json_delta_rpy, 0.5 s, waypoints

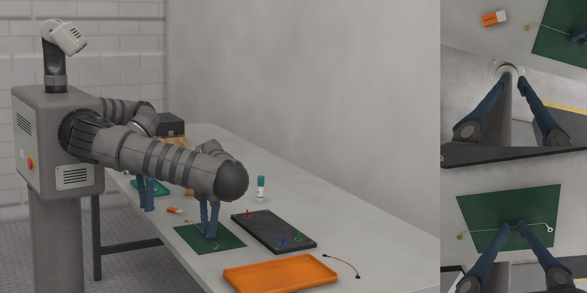R 412 -204 868, 0 0 -100, -6 -100 0, 18. L 279 -41 926, 9 0 -100, -2 -100 0, 20. Camera -436 -1608 1585, 51 82 -26, 85 -53 3

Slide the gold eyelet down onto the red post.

{"right": {"position": {"x": -11.2, "y": 9.9, "z": -2.0}, "rotation": {"roll": 0.0, "pitch": -0.1, "yaw": 8.9}}, "left": {"position": {"x": 0.0, "y": 1.0, "z": 0.0}}}
